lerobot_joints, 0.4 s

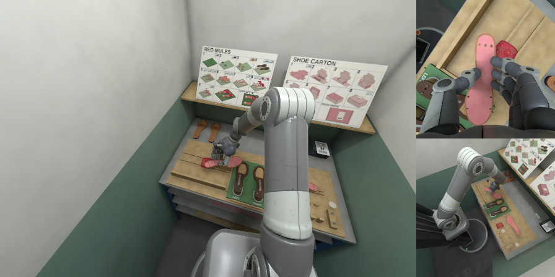R joints -5 44 6 100 13 50 -49, 574 186 922, -13 34 -93, 91 42 3, 21, tips 0 -22 174, 30 18 176, 0 22 178, -30 24 177. Torso joints 841. Base. Camera 19 169 1710, 67 10 -73, 15 -99 0
{"j1.pos": -4.9, "j2.pos": 44.3, "j3.pos": 5.7, "j4.pos": 100.4, "j5.pos": 12.6, "j6.pos": 50.0, "j7.pos": -49.3, "grip.pos": 14, "thumb_x.pos": 0.0, "thumb_y.pos": -22.0, "thumb_z.pos": 174.4, "index_x.pos": 30.3, "index_y.pos": 17.9, "index_z.pos": 176.1, "middle_x.pos": 0.0, "middle_y.pos": 22.5, "middle_z.pos": 178.0, "ring_x.pos": -30.3, "ring_y.pos": 24.0, "ring_z.pos": 177.4, "t1.pos": 840.9, "forward.pos": 0.0, "left.pos": 0.0, "turn_left.pos": 0.0}

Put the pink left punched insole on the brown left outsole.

{"j1.pos": 0.0, "j2.pos": 47.0, "j3.pos": 8.5, "j4.pos": 95.6, "j5.pos": -6.7, "j6.pos": 67.2, "j7.pos": -78.1, "grip.pos": 4, "thumb_x.pos": 0.0, "thumb_y.pos": -15.4, "thumb_z.pos": 172.0, "index_x.pos": 30.3, "index_y.pos": 17.9, "index_z.pos": 176.1, "middle_x.pos": 0.0, "middle_y.pos": 17.7, "middle_z.pos": 176.6, "ring_x.pos": -30.3, "ring_y.pos": 19.9, "ring_z.pos": 176.2, "t1.pos": 841.3, "forward.pos": 0.0, "left.pos": 0.0, "turn_left.pos": 0.0}
